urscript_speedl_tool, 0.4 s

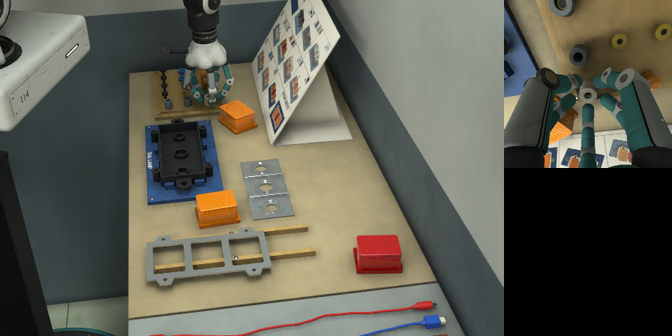R -132 859 1580, 0 100 0, 85 0 53, 35, tips 0 -25 147, 24 -8 146, 15 21 146, -15 21 147, -24 -8 147. Base. Camera 901, -2 57 82, 100 3 0

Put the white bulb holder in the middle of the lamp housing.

speedl(in_tool([0.000, 0.000, 0.002, 0.00, 0.00, 0.00]), a=5)
rq_move(211)
set_thumb([0.000, 0.013, 0.000])
set_index([-0.009, 0.004, -0.001])
set_middle([-0.007, -0.008, -0.001])
set_ring([0.007, -0.009, 0.000])
set_little([0.011, 0.002, 0.000])
set_base([0.000, 0.000, 0.000])
